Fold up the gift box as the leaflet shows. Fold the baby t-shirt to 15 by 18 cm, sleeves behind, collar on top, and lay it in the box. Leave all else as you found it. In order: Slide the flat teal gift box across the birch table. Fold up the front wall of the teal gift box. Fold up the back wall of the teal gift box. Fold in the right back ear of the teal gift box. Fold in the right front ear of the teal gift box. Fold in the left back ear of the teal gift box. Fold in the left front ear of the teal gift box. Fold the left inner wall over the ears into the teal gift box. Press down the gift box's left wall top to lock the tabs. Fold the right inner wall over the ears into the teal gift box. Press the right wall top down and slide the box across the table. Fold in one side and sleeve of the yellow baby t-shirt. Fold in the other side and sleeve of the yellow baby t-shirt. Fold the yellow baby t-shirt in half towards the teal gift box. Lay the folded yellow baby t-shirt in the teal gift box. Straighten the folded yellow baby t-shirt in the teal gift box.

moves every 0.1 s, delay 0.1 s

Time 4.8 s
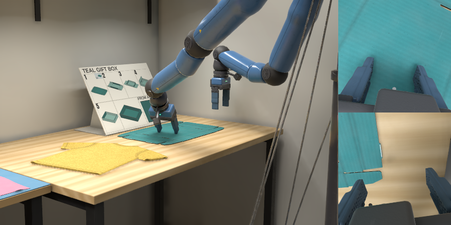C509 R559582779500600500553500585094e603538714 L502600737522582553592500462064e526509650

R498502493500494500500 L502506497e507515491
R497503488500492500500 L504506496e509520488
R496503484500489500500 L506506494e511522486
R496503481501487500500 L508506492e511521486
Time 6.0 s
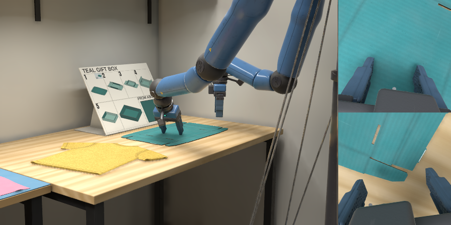C509 R554587757499600503501497600094e609545698 L506600731522581554592500462063e536527637

R496504479500485500500 L508505492
R496504479500485500500 L508505492
R496505479501485501500 L508505492
R496505478501484501500 L508505492
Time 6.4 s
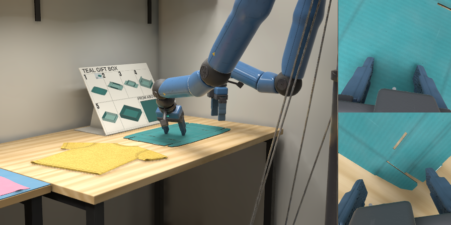C509 R553589747499600503478497598094e612546693 L509600728522581554592500461063e539531633

R496504478500484500500 L508505492
R496504479500485500500 L508505492
R496505478500485500500 L508505492
R495505478501485500500 L508505492
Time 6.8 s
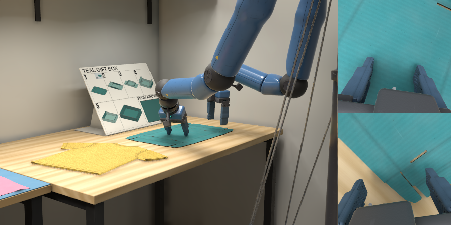C509 R551591738497600503455496589094e615547688 L512600726522581554592500461064e542534630

R496505479501485500500 L507505492
R496504479500485500500 L508505492
R496504479500485500500 L508505492
R496504481500487501500 L507505493
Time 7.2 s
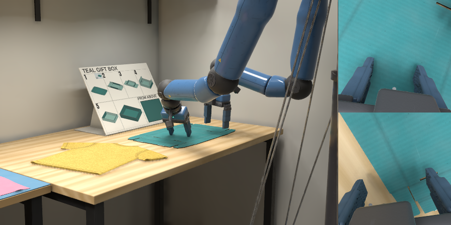C509 R549593728497600504436495576094e619548685 L514600723522581554592500461064e544536626

R497503484500489501500 L506505494
R498503487500491500500 L505505495
R498502491500493500500 L504505496
hold
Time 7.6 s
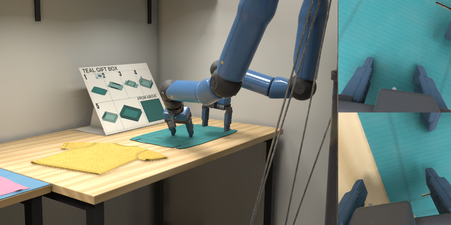C509 R548594720495600504423494564094e621548683 L516600721522581554592500461063e546538624

R499500499 L503505497
hold
R500500500
hold
R499502502
